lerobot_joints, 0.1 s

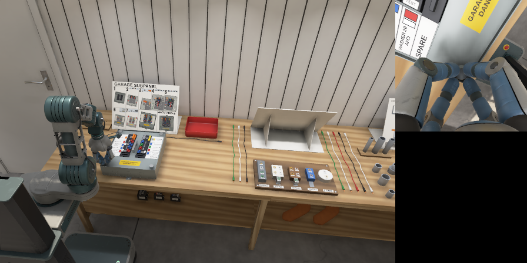R joints 91 -96 4 138 -1 38 -156, 313 -140 900, -1 1 -100, -95 32 1, 15, tips 0 -16 157, 18 0 158, 0 18 158, -18 0 158. Torso joints 595. Base. Camera -635 -696 1939, 76 6 -65, 9 -100 1
{"j1.pos": 91.1, "j2.pos": -96.4, "j3.pos": 4.1, "j4.pos": 138.1, "j5.pos": -0.6, "j6.pos": 38.1, "j7.pos": -155.8, "grip.pos": 10, "thumb_x.pos": 0.0, "thumb_y.pos": -16.4, "thumb_z.pos": 157.4, "index_x.pos": 17.6, "index_y.pos": 0.0, "index_z.pos": 157.9, "middle_x.pos": 0.0, "middle_y.pos": 17.9, "middle_z.pos": 157.8, "ring_x.pos": -17.6, "ring_y.pos": 0.0, "ring_z.pos": 158.2, "t1.pos": 595.1, "forward.pos": 0.0, "left.pos": 0.0, "turn_left.pos": 0.0}

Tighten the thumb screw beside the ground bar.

{"j1.pos": 90.9, "j2.pos": -96.1, "j3.pos": 5.2, "j4.pos": 138.7, "j5.pos": -0.6, "j6.pos": 36.3, "j7.pos": -152.4, "grip.pos": 9, "thumb_x.pos": 0.0, "thumb_y.pos": -16.1, "thumb_z.pos": 157.4, "index_x.pos": 16.4, "index_y.pos": 0.0, "index_z.pos": 157.1, "middle_x.pos": 0.0, "middle_y.pos": 17.4, "middle_z.pos": 157.9, "ring_x.pos": -17.1, "ring_y.pos": 0.0, "ring_z.pos": 158.2, "t1.pos": 595.2, "forward.pos": -0.1, "left.pos": 0.0, "turn_left.pos": 0.0}
